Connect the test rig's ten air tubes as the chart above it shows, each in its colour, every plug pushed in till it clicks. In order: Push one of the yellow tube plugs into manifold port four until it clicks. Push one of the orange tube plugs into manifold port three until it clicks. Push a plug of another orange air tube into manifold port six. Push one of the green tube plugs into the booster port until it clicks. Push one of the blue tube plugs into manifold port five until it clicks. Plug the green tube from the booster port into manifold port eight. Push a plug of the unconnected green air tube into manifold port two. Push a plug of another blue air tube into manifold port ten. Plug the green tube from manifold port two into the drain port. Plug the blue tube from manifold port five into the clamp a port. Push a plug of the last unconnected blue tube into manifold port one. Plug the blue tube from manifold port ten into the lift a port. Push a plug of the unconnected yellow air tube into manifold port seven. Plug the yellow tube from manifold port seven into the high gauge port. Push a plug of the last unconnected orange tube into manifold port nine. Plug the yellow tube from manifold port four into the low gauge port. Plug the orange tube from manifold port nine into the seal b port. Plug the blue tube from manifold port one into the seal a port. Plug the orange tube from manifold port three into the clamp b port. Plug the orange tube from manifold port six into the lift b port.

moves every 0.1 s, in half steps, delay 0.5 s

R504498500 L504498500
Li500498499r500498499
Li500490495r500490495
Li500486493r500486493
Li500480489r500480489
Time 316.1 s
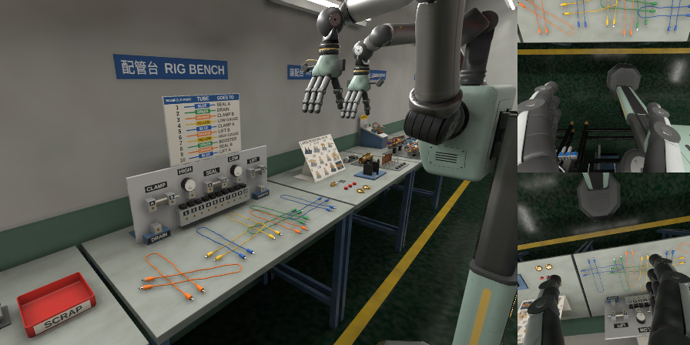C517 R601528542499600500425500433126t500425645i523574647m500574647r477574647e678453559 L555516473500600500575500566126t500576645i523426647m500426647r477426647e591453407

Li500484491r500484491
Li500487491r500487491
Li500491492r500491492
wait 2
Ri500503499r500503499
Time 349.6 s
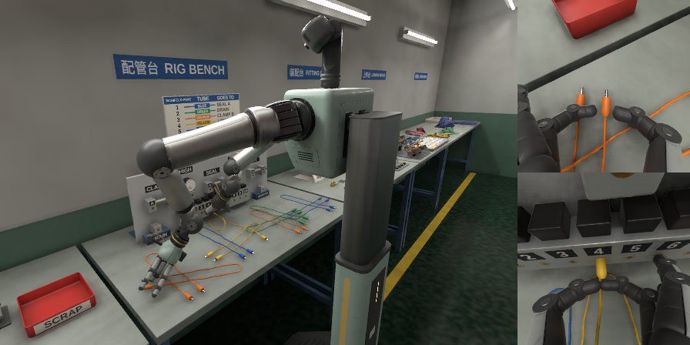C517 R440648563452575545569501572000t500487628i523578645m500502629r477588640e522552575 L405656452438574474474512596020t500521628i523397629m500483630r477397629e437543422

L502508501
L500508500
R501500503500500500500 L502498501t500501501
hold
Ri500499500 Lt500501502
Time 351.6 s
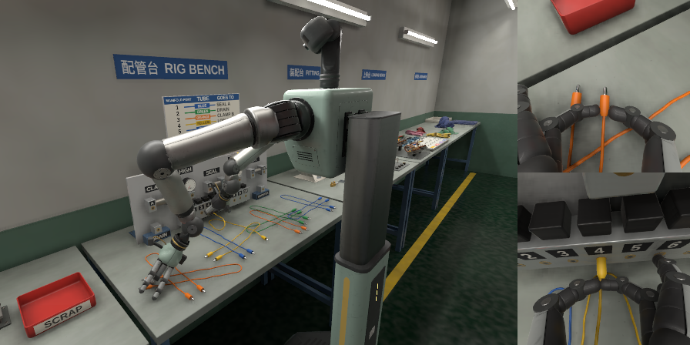C517 R441648563452576545569501572000t500487629i523577645m500502629r477588640e522552575 L404659453438574474475512596009t500515629i523397629m500488632r477397629e437545423

Li500507505r500506505
Li500507504r500506505
Li500507504r500506505
Li500507504
Li500507504r500508506
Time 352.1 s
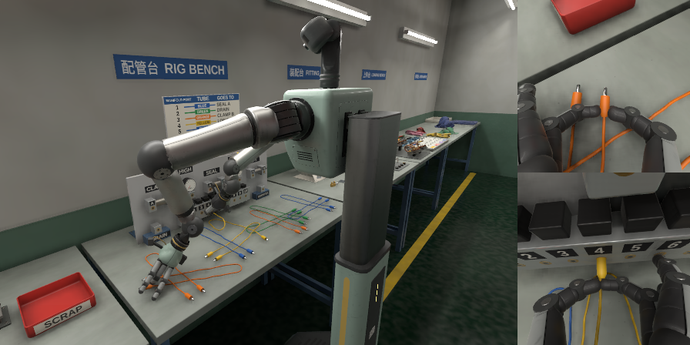C517 R441648563452576545569501572000t500487629i523577645m500502629r477588640e522552575 L405659452438574474475513596008t500514628i523404635m500489630r477401632e437545423

Li500493496r500495496
Li500485489r500492492
Lr500490490
Li500487490r500491491
Lr500496496
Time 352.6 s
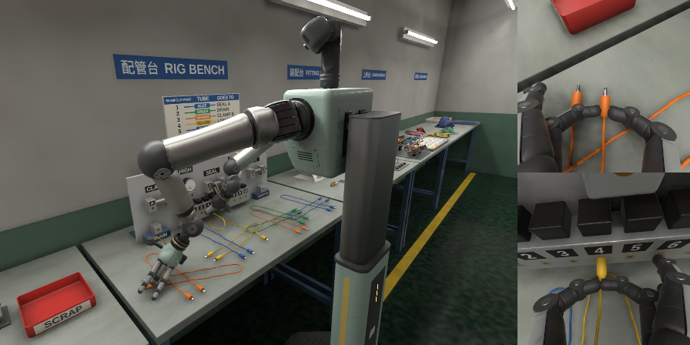C517 R441648563452576545569501572000t500487629i523577645m500502629r477588640e522552574 L405659452438574474475513596008t500514628i523414641m500489630r477402634e437545423

Lr500499499
Lr500501501
Lr500501501
hold
hold
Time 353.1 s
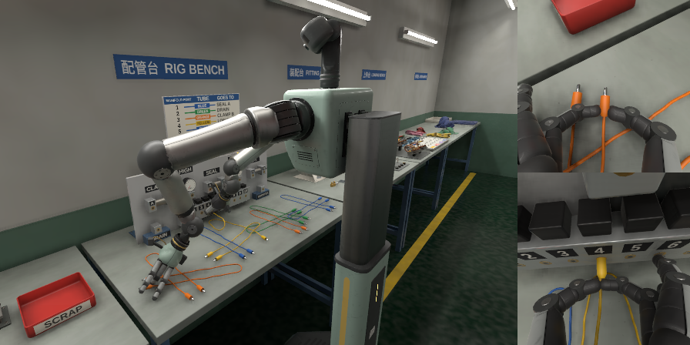C517 R441648563452576545569501572000t500487629i523577645m500502629r477588640e522552574 L405659452438574474475513596008t500514628i523399630m500489631r477396628e437545423

R502500501t500515490i500503499m500480484r500502499
R504498500t500504496i500510495m500496494r500504497
R505496498t500490499i500519490m500516500r500510492
R506494496t500485501i500518489m500524501r500509493
R517482485496504500500t500483502i500513491m500525502r500508493
R529466477488510502500t500489502i500507494m500515502r500507494
R534462475475524503500t500495501i500505496m500505501
R538466476462540502500i500505496 L502498501
R541472478456548502500m500499500 L504476506501502498500
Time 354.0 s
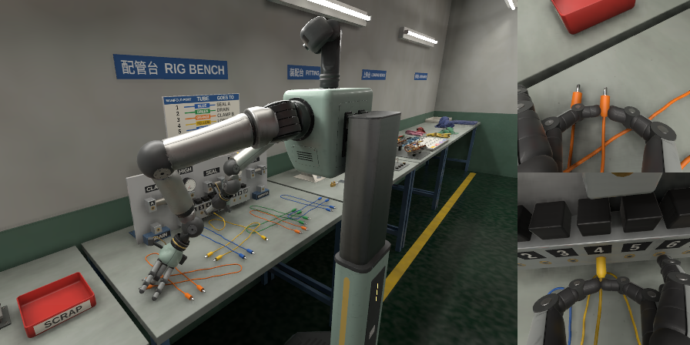C517 R441647563452575545569501572001t500487628i523586641m500505629r477592638e522552575 L405659452438574474475513596008t500514628i523396628m500489630r477399630e437545423

R545476479456552502500t500500499i500504496 L507448514501506498500
R549480481458554498500e510496519 L521420539501514496500
R551482482459556494500e500470517 L536406566505524493500
R553484480462558493500i500504496e499460519 L548412589506530491500
R557490482463560491500i500504496e501460520 L560426604506534490500
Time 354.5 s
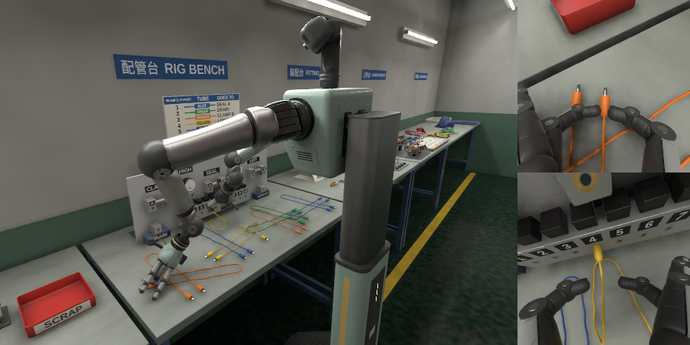C517 R448640557458582539580514558037t500472630i523598633m500527631r477602630e524552580 L405659452438574474475513596008t500514628i523396628m500489631r477399630e437545423

R556492484466560488500e506460524 L566446615506534491500
R558494485467560485500e506462522 L568460620507534494500
R562496486471560482500e508460523 L571476623507534494500
R565496483471560480500e512466524 L571486623507534494500
R569498483474562479500i500504496e516472526 L570498625508536497500
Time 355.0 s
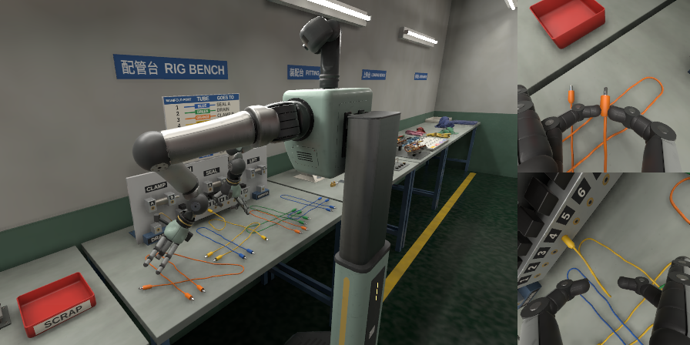C517 R460636551474594521597526503037t500472629i523599633m500526631r477602629e528549587 L411640466439578487492510599008t500514628i523396628m500489631r477399630e438537418

R571500483477560476500e518488525 L565510623510536497500
R573502484481560473500e519496523 L558524625510536497500
R573504484482560471500e523510524 L549534623511538500500
R573506484484558470500i500504496e523506524 L530544613511536500500
R576508483487558467500e530512527 L510550603510534502500
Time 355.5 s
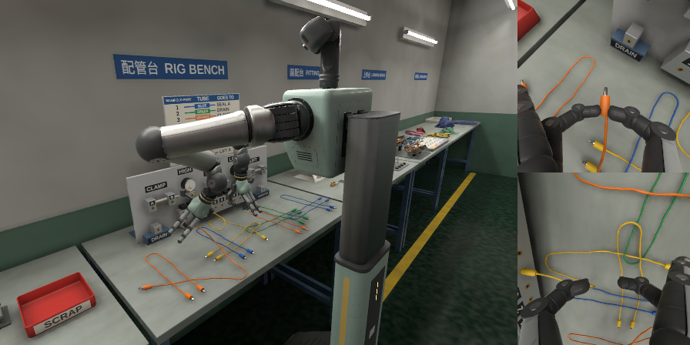C517 R476634546493600501583507444037t500472629i523599633m500526631r477602629e530539593 L429631499444582511525504597007t500514628i523396628m500489631r477399630e432538439

R580508485490558466500 L488544588510528502500
R584512484492556462500 L472536570510520502500
R584516484493556458500i500504496e533530520 L467522549506512502500
R585520482496554457500e530526516 L473510530
R587524483498552456500e536538517 L483502515
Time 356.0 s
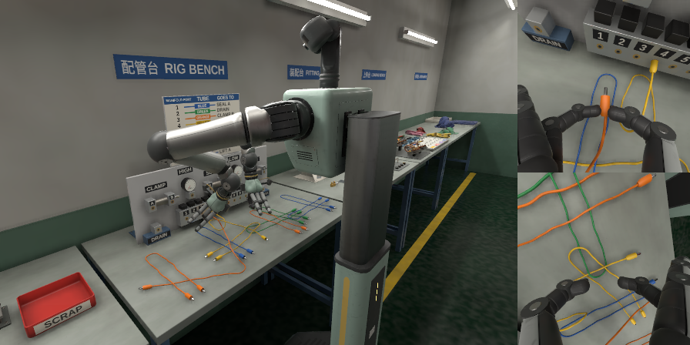C517 R496636541512598482538478410037t500472629i523598633m500526631r477602629e536538600 L443639532453581535555496583007t500514628i523396628m500489631r477399630e431544455

R588530484501550455500
R579538486503546456500i500504496 L498496499502500501500
R570544487504540458500 L501498498
R551546490503526471500
R529542497501510487500
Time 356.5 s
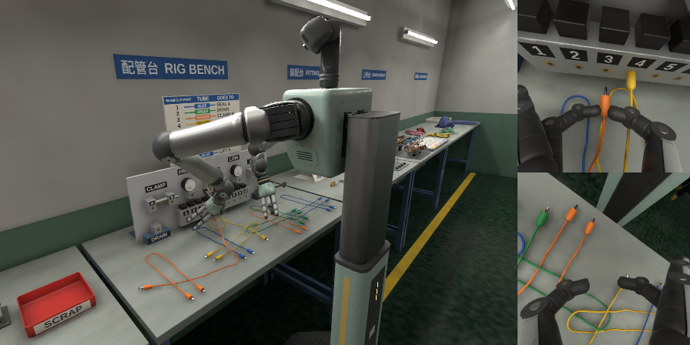C517 R517639536530588463478469408037t500472629i523598633m500526631r477602629e546546607 L437647550458578547568493573007t500514628i523396628m500489631r477399630e432545462

R513528499i500504496
hold
hold
R503498499
hold
